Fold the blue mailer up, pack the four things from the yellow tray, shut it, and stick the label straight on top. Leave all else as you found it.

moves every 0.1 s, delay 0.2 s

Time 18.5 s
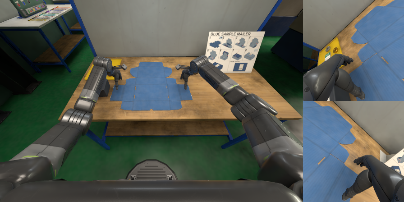C553 R558637391500599489500511599096t515488623i521606624m504606625r487607622l472604602e591586300 L442636391500599489500489401096t515512623i521394624m504394625r487393622l472396602e424602298 E500552

R500510497 L500511497
hold
hold
hold
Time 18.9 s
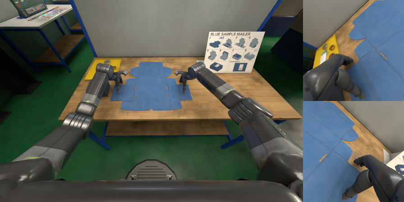C553 R558643391500600490500510600096t515488623i521606624m504607625r487607622l472604602e590589299 L441643390500599490500490401096t515512623i521394624m504393625r487393622l472396602e424606295 E500552

R500502487e510500494 L500501488
R500502475 L500501476
R501502462 L500501463
R501502455m500495502 L501500456m500504501
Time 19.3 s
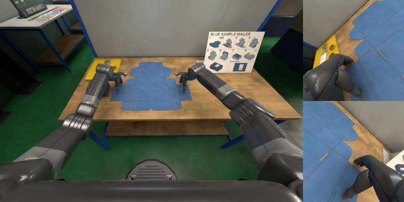C553 R558643388500600491500509600096t515488623i521606624m504610624r487607622l472604602e591590298 L441643388500600490500490400096t515512623i521394624m504391625r487393622l472396602e424607294 E500552

R501502452 L500500452
R501502452m500494502 L500500452m500504501
R501502453m500493502 L500501453
R501502452 L501501453
